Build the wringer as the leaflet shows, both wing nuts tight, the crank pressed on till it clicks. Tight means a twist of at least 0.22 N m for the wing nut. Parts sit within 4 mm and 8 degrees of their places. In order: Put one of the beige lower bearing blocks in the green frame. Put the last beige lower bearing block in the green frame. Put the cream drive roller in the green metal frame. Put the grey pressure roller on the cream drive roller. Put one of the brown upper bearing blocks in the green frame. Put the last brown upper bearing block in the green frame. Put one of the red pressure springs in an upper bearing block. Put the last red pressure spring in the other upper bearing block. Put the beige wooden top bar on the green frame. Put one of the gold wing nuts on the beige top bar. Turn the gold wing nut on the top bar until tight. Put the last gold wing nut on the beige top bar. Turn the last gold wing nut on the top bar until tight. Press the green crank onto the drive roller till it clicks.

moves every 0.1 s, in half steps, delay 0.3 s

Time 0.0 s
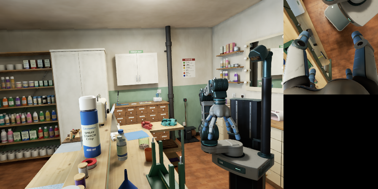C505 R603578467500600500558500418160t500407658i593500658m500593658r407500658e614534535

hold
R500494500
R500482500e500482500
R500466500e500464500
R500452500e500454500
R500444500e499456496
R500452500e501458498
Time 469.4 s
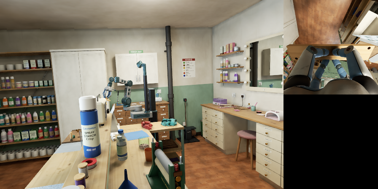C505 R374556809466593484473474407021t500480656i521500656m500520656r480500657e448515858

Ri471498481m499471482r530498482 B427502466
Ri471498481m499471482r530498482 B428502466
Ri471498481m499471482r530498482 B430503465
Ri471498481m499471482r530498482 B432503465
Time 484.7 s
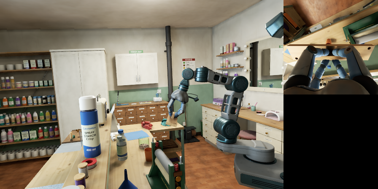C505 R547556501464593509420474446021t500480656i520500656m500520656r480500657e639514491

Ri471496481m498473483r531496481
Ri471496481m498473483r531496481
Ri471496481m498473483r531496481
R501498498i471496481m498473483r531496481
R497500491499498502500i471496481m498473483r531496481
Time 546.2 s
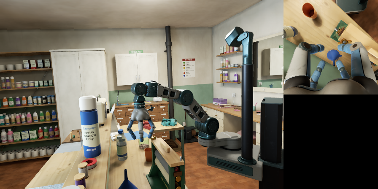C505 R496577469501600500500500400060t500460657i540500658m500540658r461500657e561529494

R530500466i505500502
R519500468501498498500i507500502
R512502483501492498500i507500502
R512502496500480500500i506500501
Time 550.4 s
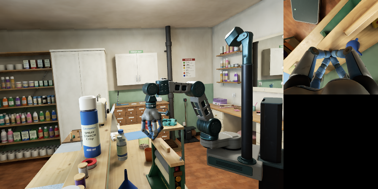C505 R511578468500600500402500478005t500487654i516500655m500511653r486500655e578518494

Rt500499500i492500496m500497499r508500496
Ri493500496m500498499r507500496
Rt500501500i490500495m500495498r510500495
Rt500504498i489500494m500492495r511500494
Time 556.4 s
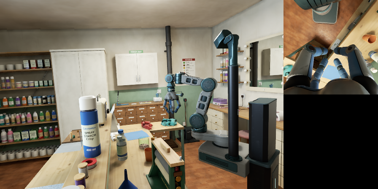C505 R557567572500600500400500503034t500474657i527500658m500527657r474500658e616516533

R501500503 B528498430
B530498428
B532498424
B532498421
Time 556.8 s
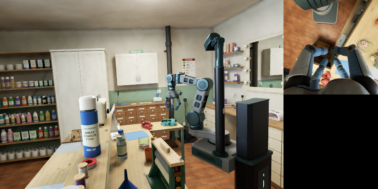C505 R564567597500600500402500522034t500474657i527500658m500527657r474500658e614516548

B533497419
B534497417
B534497417
B534497417
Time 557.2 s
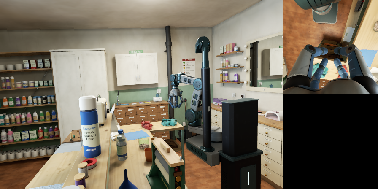C505 R577567626500600500410500543034t500474657i527500658m500527657r474500658e615516566

B535497417
B535497417
R502500501 B534497417
B533497418
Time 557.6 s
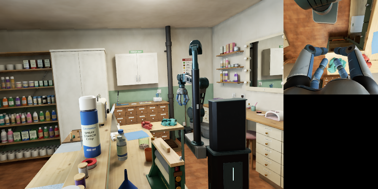C505 R600567652500600500424500565034t500474657i527500658m500527657r474500658e621516585

B533497421
B532497423
B531497425
B530497429
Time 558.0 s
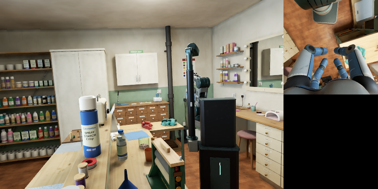C505 R629567672500600499443500582034t500474657i527500658m500527657r474500658e632516601

B528498433
B526498437
B525498439
B523498444
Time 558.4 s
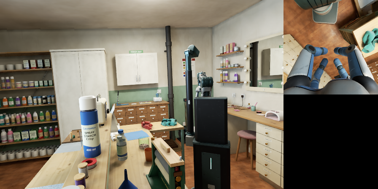C505 R659567683500600500464500593034t500474657i527500658m500527657r474500658e645516614

R500500500 B521498449
B519498454
B517498460
R500500500 B514499466
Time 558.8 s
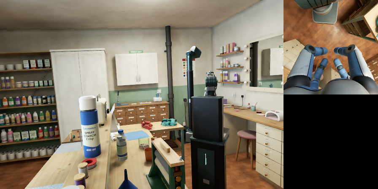C505 R684567687500600500482500598034t500474657i527500658m500527657r474500658e658516622

B511499471
B509499476
B507499481
R499500502 B504499488
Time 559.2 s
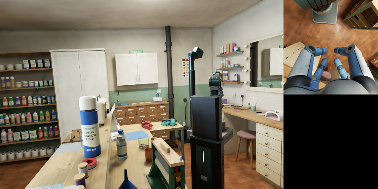C505 R701567688500600500494500600034t500474657i527500658m500527657r474500658e667516626

hold
hold
hold
R500500500
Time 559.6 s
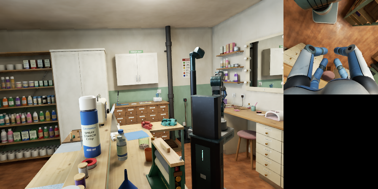C505 R708567687500600500500500600034t500474657i527500658m500527657r474500658e671516627

hold
hold
hold
B501500501
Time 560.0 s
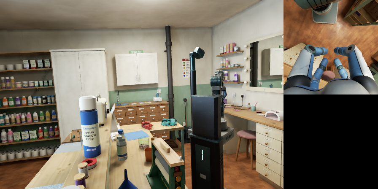C505 R708567687500600500500500600034t500474657i527500658m500527657r474500658e671516627

B503500503
B506500506
B509500511
B513500516
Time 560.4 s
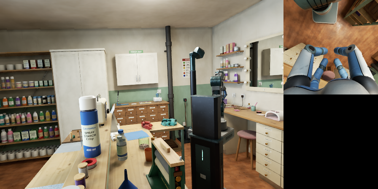C505 R708567687500600500500500600034t500474657i527500658m500527657r474500658e671516627

B516500520
B520501523
B523501527
B526501530
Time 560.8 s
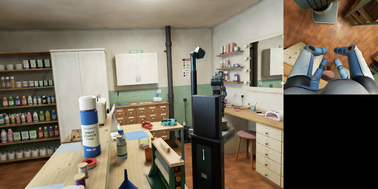C505 R709566690500600500498500600034t500474657i527500658m500527657r474500658e673516630

B529501533
B533502537
R499500502 B536502541
B538503542
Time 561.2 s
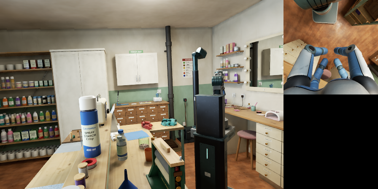C505 R711567700500600500492500600034t500474657i527500658m500527657r474500658e678516638

B541503543
B545503544
B548503545
B550504548
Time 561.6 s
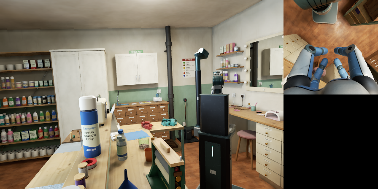C505 R711567716500600500482500598034t500474657i527500658m500527657r474500658e685516651

B552504549
B554504549
B557504550
B559504553
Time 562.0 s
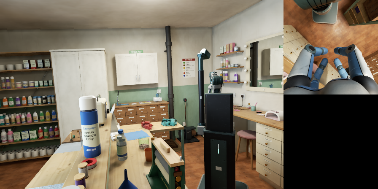C505 R708567737500600500468500595034t500474657i527500658m500527657r474500658e692516669

B561504554
B563504556
B565505558
B567505560
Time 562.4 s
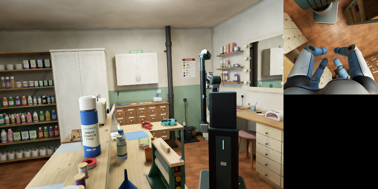C505 R702566762500600500453500589034t500474657i527500658m500527657r474500658e696516692

R498500499 B568505559
B570505560
B571505563
B572505564
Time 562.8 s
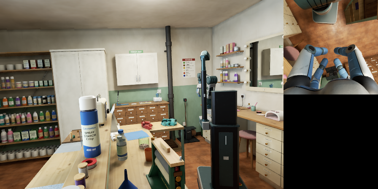C505 R689566789500600500438500578034t500474657i527500658m500527657r474500658e697516719

B573505565
B574505566
B574505567
B575505567
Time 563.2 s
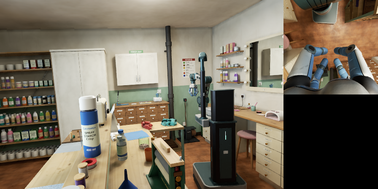C505 R672567815500600500424500565034t500474657i527500658m500527657r474500658e693516748

B575505567
B575505567
B576505568
B576505568
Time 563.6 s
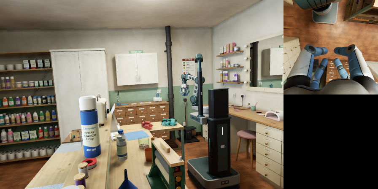C505 R647566838500600500412500547034t500474657i527500658m500527657r474500658e682516777

B576505567
B575505566
B574505566
B574505566
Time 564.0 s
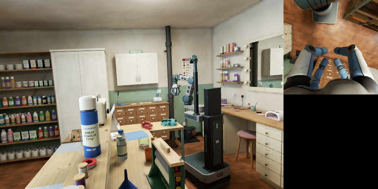C505 R618567856500600500404500527034t500474657i527500658m500527657r474500658e665516804

B574505565
B572505564
B571505563
B570504561
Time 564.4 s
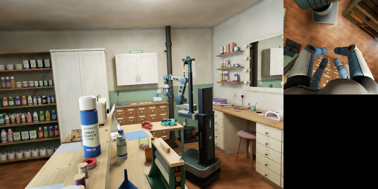C505 R586566867500600500400500506034t500474657i527500658m500527657r474500658e643516826

B569504559
B567504559
B566504558
B564503555
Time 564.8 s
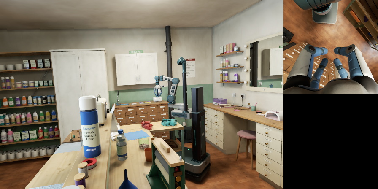C505 R553566871500600500401500486034t500474657i527500658m500527657r474500658e618516843

B562503553
B560503553
B558503552
B556502549
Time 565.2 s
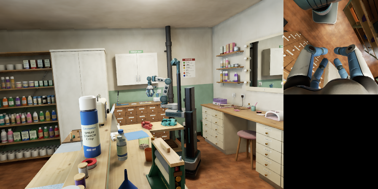C505 R523567869500600500405500467034t500474657i527500658m500527657r474500658e592516853

B553502546
B551502545
B548502543
B546502540
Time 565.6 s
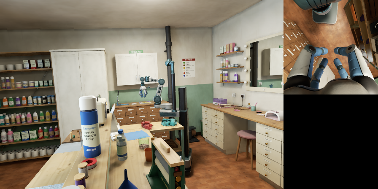C505 R498567862500600500412500452034t500474657i527500658m500527657r474500658e568516858

B543501538
B540501536
B537501534
B535501531
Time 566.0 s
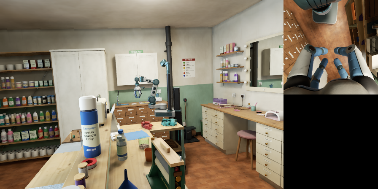C505 R477567853501600500420500441034t500474657i527500658m500527657r474500658e547516859

B532501528
R499500502 B528501525
B525501522
B522500519
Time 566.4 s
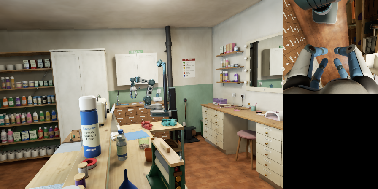C505 R462567845500600500426500432034t500474657i527500658m500527657r474500658e532516858

B519500516
B515500514
B512500512
B509500510
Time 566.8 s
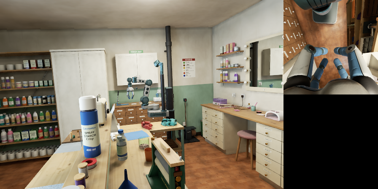C505 R453567838500600500431500427034t500474657i527500658m500527657r474500658e521516856

B505500507
hold
hold
hold
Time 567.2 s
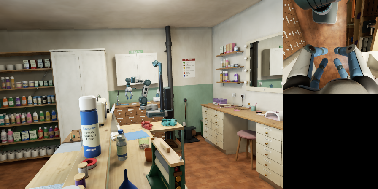C505 R448567835500600500434500425034t500474657i527500658m500527657r474500658e516516855

hold
hold
hold
B504500501
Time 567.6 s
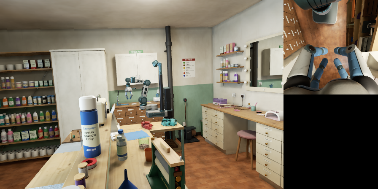C505 R448567834500600500434500425034t500474657i527500658m500527657r474500658e515516855

B511500504
B519500508
B526500511
B533500513
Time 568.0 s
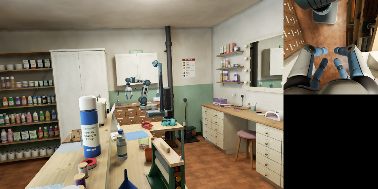C505 R448566834500600500434500425034t500474657i527500658m500527657r474500658e515516855

B540500516
B547501519
B553501523
B558501524
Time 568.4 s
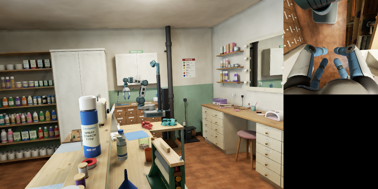C505 R438566830500600500437500422034t500474657i527500658m500527657r474500658e504516853

B562501526
B565502529
R501500498 B568502531
R501500498 B570502531
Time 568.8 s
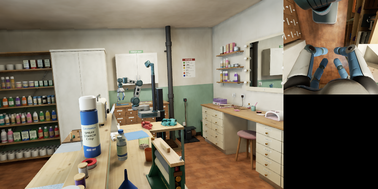C505 R418566822500600500442500418034t500474657i527500658m500527657r474500658e483516849

B571502531
B571502532
B570502531
B569502530
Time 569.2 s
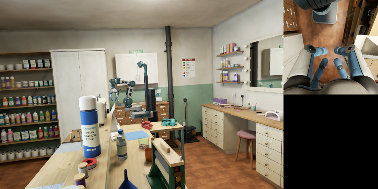C505 R393566809500600500450500413034t500474657i527500658m500527657r474500658e455516842

B566502529
B563502527
B559502525
B554501523
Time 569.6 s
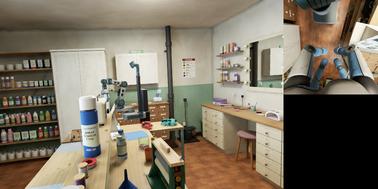C505 R369567792500600500459500409034t500474657i527500658m500527657r474500658e427516832

B548501521
B542501519
B536501516
B529501511
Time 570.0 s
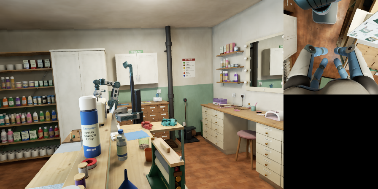C505 R349567777501600500466500406034t500474657i527500658m500527657r474500658e404516821

B521500508
B513500505
hold
hold
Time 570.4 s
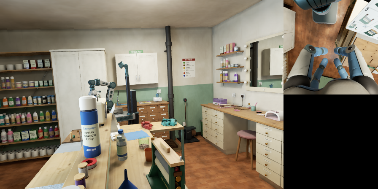C505 R338567766501600500471500404034t500474657i527500658m500527657r474500658e391516813

hold
hold
hold
hold
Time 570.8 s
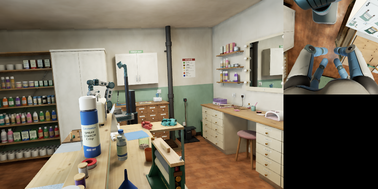C505 R335567765500600500471500404034t500474657i527500658m500527657r474500658e388516812

hold
hold
R495504490
R489510477500502500500
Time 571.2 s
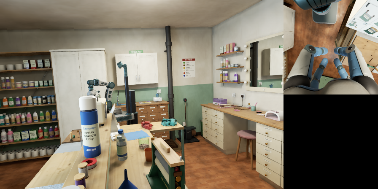C505 R336567765500600500472500404034t500474657i527500658m500527657r474500658e388516812

R479520457
R472530440500504500500
R465538421500506500500
R461544409499506502500
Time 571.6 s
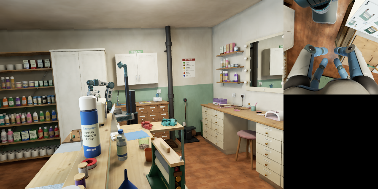C505 R334567762500600500471500404034t500474657i527500658m500527657r474500658e387515810

R458546404497506501500
R460548404497508501500
R464550406497508501500
R467554404497508501500
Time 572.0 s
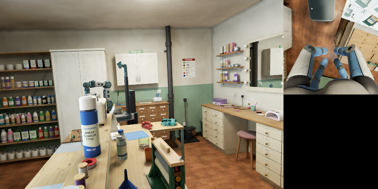C505 R328575747501600501468501405034t500474657i527500658m500527657r474500658e377513798

R469556403497508501500
R470558406497508501500
R476562408497508501500
R480566409497508501500
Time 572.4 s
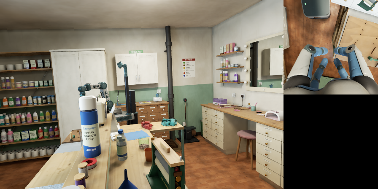C505 R320586727501600501463501407034t500474657i527500658m500527657r474500658e365516781

R484570410497510501500
R486574415497510503500
R491570427497510503500
R495560439497508501500
